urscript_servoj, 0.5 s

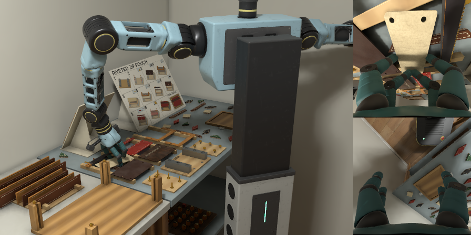R joints 29 85 -41 142 78 -86 -35, 304 -274 195, 0 0 -100, 0 100 0, 112, tips 19 -66 131, 19 66 131, -19 66 131, -19 -66 131. L joints 41 110 -110 111 -41 24 -29, 167 443 31, 15 -36 -92, 92 38 0, 53, tips 19 34 131, 19 -35 131, -19 -6 130, -19 6 130. Torso joints 841. Base. Camera -1285 683 739, 89 -29 -35, -31 -95 0
servoj([0.5085, 1.4911, -0.7242, 2.4823, 1.3588, -1.4966, -0.6050]) # right
rq_move(0) # right
set_thumb([0.019, -0.066, 0.131]) # right
set_index([0.019, 0.066, 0.131]) # right
set_middle([-0.019, 0.066, 0.131]) # right
set_ring([-0.019, -0.066, 0.131]) # right
servoj([0.7234, 1.9232, -1.9128, 1.9340, -0.7099, 0.4139, -0.5068]) # left
rq_move(133) # left
set_thumb([0.019, 0.034, 0.131]) # left
set_index([0.019, -0.035, 0.131]) # left
set_middle([-0.019, -0.006, 0.130]) # left
set_ring([-0.019, 0.006, 0.130]) # left
set_torso([0.841])
set_base([0.000, 0.000, 0.0000])

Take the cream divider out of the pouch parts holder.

servoj([0.7116, 1.9464, -1.8908, 1.9532, -0.7225, 0.4244, -0.4923]) # left
rq_move(174) # left
set_thumb([0.019, 0.025, 0.130]) # left
set_index([0.019, -0.021, 0.129]) # left
set_middle([-0.019, 0.006, 0.124]) # left
set_ring([-0.019, -0.006, 0.124]) # left
set_base([0.000, 0.000, -0.0002])
